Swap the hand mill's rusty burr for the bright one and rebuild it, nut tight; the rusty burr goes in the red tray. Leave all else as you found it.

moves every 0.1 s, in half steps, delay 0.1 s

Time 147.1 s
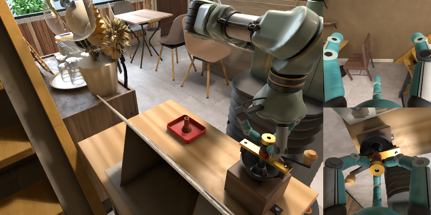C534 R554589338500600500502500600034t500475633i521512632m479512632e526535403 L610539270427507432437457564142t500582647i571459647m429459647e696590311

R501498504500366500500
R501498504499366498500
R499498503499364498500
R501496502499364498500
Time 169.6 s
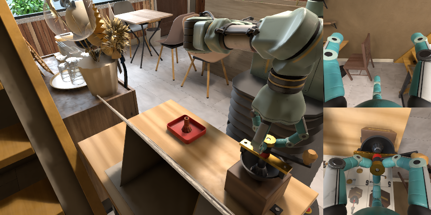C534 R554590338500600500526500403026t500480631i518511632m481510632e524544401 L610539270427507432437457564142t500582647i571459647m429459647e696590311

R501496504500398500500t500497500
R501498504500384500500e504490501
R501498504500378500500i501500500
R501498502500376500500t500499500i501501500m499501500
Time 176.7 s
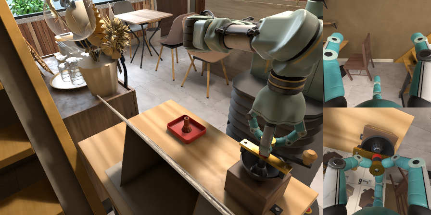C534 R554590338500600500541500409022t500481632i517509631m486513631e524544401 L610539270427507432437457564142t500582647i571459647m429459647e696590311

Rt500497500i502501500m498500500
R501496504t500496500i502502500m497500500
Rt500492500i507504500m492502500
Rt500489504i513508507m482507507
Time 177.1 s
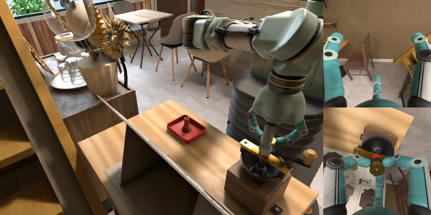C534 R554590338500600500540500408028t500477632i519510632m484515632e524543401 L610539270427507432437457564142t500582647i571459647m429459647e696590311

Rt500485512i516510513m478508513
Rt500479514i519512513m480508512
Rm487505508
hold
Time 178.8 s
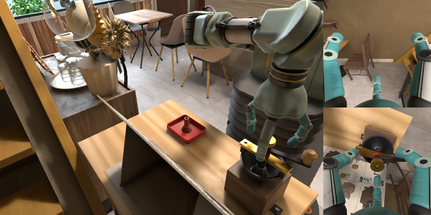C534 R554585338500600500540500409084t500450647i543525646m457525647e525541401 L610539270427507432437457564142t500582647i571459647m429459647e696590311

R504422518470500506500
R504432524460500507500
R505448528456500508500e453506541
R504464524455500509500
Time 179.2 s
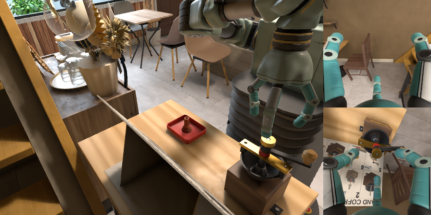C534 R554573340496598481541484410084t500450647i543525646m457525647e521535407 L610539270427507432437457564142t500582647i571459647m429459647e696590311

R503476522455500509500
R505480521455500509500
R506482523455500509500
R506482523456500508500e467534526
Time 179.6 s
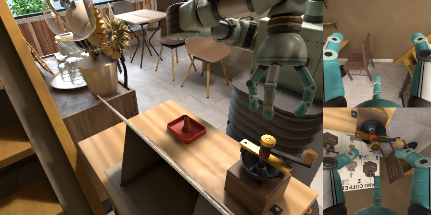C534 R555568343490588454542462418084t500450647i543525646m457525647e513538414 L610539270427507432437457564142t500582647i571459647m429459647e696590311

R505482526456500508500e469554515
R505480528456500507500e476568504
R505482528456500508500e481568500
R505482528460500507500e485560501
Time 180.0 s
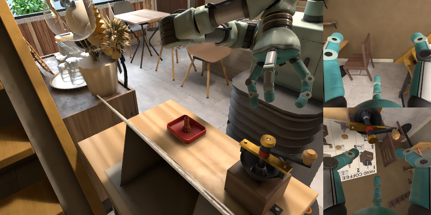C534 R555564347486572432545443431084t500450647i543525646m457525647e507546418 L610539270427507432437457564142t500582647i571459647m429459647e696590311

R505486521468500506500e492542501
Re496524499
R502494506
hold
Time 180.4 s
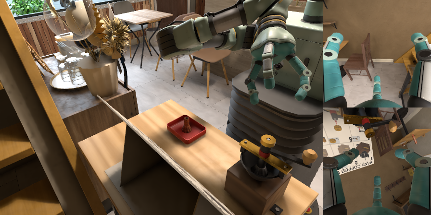C534 R556562349484559421547434441084t500450647i543525646m457525647e505554418 L610539270427507432437457564142t500582647i571459647m429459647e696590311

hold
hold
hold
hold
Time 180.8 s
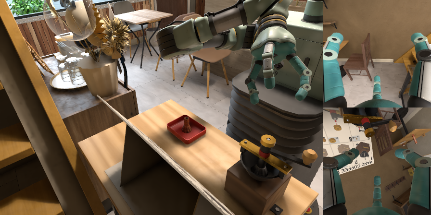C534 R556562349484559421547434441084t500450647i543525646m457525647e505554418 L610539270427507432437457564142t500582647i571459647m429459647e696590311

hold
hold
hold
hold
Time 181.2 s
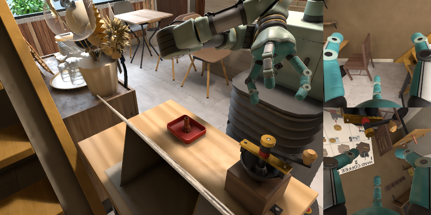C534 R556562349484559421547434441084t500450647i543525646m457525647e505554418 L610539270427507432437457564142t500582647i571459647m429459647e696590311

done
